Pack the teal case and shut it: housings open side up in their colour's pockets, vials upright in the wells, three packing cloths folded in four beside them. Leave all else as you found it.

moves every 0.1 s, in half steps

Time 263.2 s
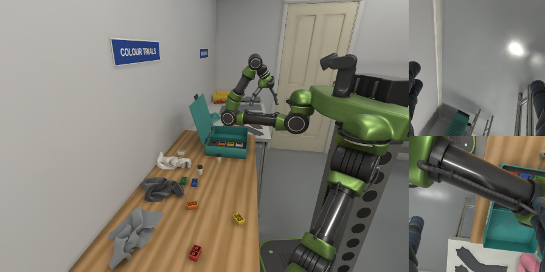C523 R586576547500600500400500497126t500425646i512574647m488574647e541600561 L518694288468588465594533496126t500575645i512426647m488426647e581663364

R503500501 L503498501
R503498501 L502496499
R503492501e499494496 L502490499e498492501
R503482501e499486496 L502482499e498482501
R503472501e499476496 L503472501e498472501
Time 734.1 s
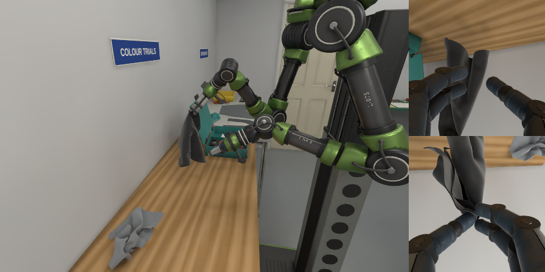C523 R487568483435575487501484401000t500489644i512505646m488504648e583582497 L509601442447562558426500433022t500520645i512481647m488480647e621573371

hold
hold
hold
hold
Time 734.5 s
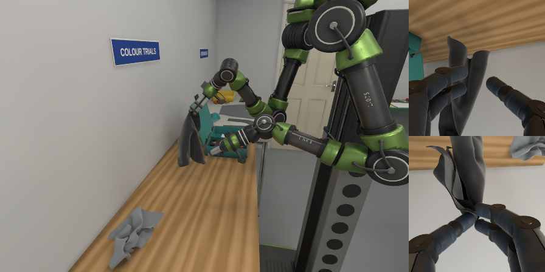C523 R487568483435575487501484401000t500489644i512505646m488504648e583582497 L509601442447562558426500433022t500520645i512481647m488480647e621573371

hold
hold
hold
hold
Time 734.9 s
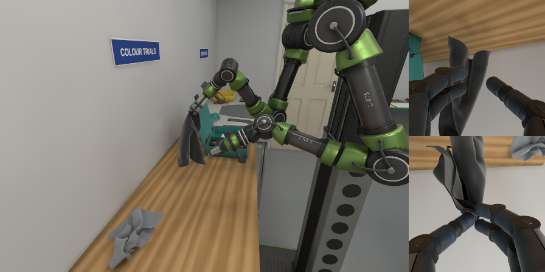C523 R487568483435575487501484401000t500489644i512505646m488504648e583582497 L509601442447562558426500433022t500520645i512481647m488480647e621573371

hold
hold
hold
hold
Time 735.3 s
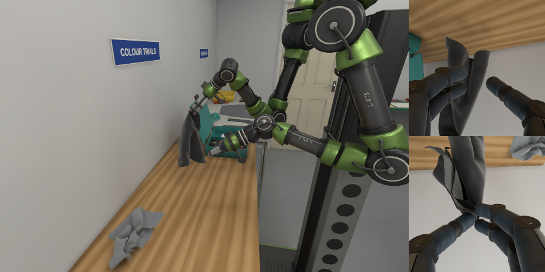C523 R487568483435575487501484401000t500489644i512505646m488504648e583582497 L509601442447562558426500433022t500520645i512481647m488480647e621573371

hold
hold
hold
hold
hold
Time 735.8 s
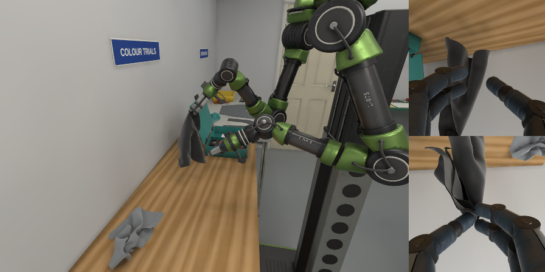C523 R487568483435575487501484401000t500489644i512505646m488504648e583582497 L509601442447562558426500433022t500520645i512481647m488480647e621573371

hold
hold
hold
hold
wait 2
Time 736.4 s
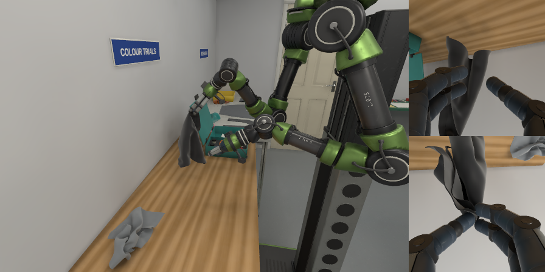C523 R487568483435575487501484401000t500489644i512505646m488504648e583582497 L509601442447562558426500433022t500520645i512481647m488480647e621573371

hold
hold
hold
hold
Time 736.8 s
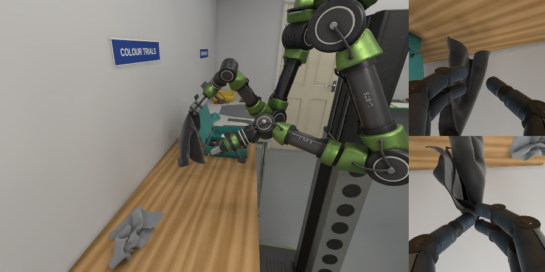C523 R487568483435575487501484401000t500489644i512505646m488504648e583582497 L509601442447562558426500433022t500520645i512481647m488480647e621573371

hold
hold
hold
hold
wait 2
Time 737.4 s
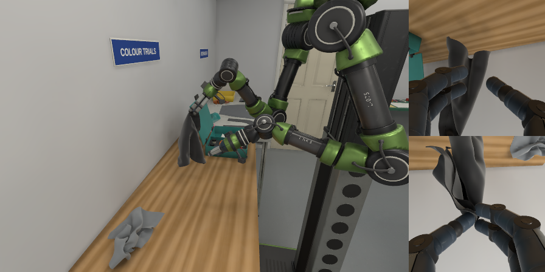C523 R487568483435575487501484401000t500489644i512505646m488504648e583582497 L509601442447562558426500433022t500520645i512481647m488480647e621573371

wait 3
L508508512503494501500t500503500i500497500m500498500
L515518527503488501500
L523532547503482503500
L528540562504476505500
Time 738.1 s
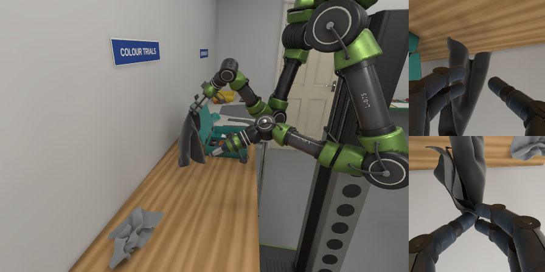C523 R487568483435574487501484401000t500489644i512505646m488504648e583582497 L511604446444561556430500429027t500523645i512479647m488479647e616573366

L529546572504472507500m500499500
L529548579504470507500
L524548581504470505500
L516548583504468505500
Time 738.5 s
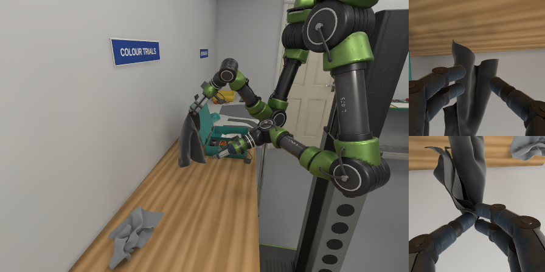C523 R487568483435575487501484401000t500489644i512505646m488504648e583582497 L515612458432557547443500418028t500523645i512478647m488478647e596579367

R505498503 L508548585503468503500
L503546583503468503500
L502538571501472502500
L501528554501478502500
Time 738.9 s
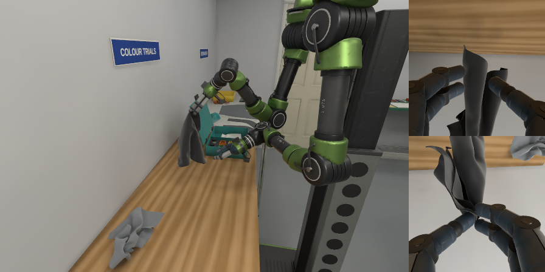C523 R487568483435574487501484401000t500489644i512505646m488504648e583582497 L515620472423554534460500408028t500523645i512478647m488478647e587584385

L500516532
hold
hold
L502498499500500500500
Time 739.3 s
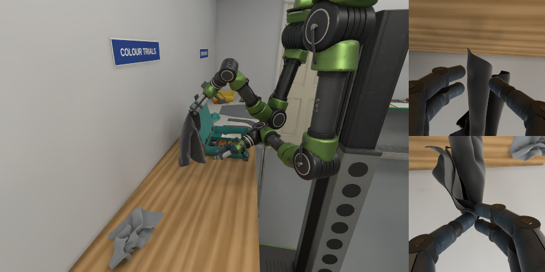C523 R487568483435574487501484401000t500489644i512505646m488504648e583582497 L515622476421554530465500406028t500523645i512478647m488478647e585585392

hold
hold
hold
hold
